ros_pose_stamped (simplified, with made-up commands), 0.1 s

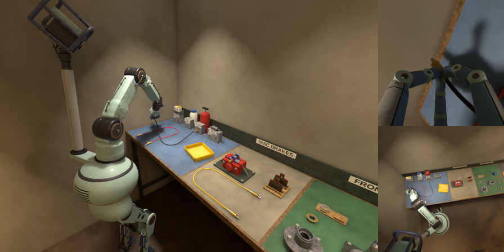R 603 191 939, 36 53 -76, -44 -62 -65, 6, tips 0 -10 144, 11 5 144, -10 4 144. Base. Camera -609 -787 1534, 82 41 -41, 45 -89 0
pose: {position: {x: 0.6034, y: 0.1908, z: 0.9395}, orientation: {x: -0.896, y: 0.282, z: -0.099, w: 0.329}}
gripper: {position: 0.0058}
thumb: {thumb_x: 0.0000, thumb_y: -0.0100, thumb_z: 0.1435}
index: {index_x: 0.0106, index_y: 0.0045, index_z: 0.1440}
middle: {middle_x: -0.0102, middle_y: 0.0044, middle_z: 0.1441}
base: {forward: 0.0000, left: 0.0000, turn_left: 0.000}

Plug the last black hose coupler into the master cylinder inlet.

pose: {position: {x: 0.6176, y: 0.1783, z: 0.9416}, orientation: {x: -0.868, y: 0.377, z: -0.138, w: 0.294}}
gripper: {position: 0.0000}
thumb: {thumb_x: 0.0000, thumb_y: -0.0030, thumb_z: 0.1399}
index: {index_x: -0.0078, index_y: -0.0025, index_z: 0.1320}
middle: {middle_x: 0.0087, middle_y: -0.0027, middle_z: 0.1320}
